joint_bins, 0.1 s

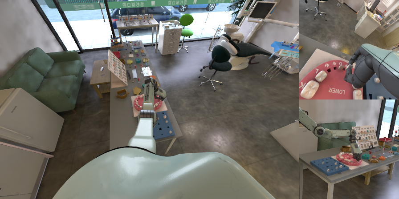R joints 37 44 47 -30 -89 88, 564 -486 38, 8 8 -99, -57 -81 -12, 1, tips 22 40 128, 25 67 131, 8 54 76, -13 52 68. Torso joints 739. Base. Head -35 52. Camera 92 -43 835, 51 -35 -78, -57 -82 0

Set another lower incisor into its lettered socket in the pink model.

128 128 128 128 128 128 0 128 128 128 128 128 128 128 128 128 128 128 128 128 128 128 128 128 128
